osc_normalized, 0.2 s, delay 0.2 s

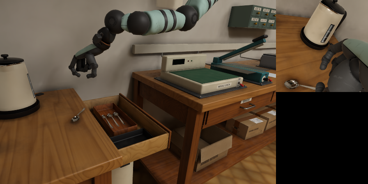R 695 -39 972, 9 5 -99, 62 -78 2, 13, tips 16 27 108, 23 66 109, 5 43 75, -11 40 67, -27 38 59. Base. Camera 855 611 1161, -50 -80 -35, -86 51 4

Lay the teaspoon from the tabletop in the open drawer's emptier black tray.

[-0.003, -0.001, -0.116, 0.000, 0.000, 0.000, 0.73, 0.000, 0.000, 0.000, 0.000, 0.000, 0.000, 0.000, 0.000, 0.000, 0.000, 0.000, 0.000, 0.000, 0.000, 0.000, 0.000, 0.000, 0.000]
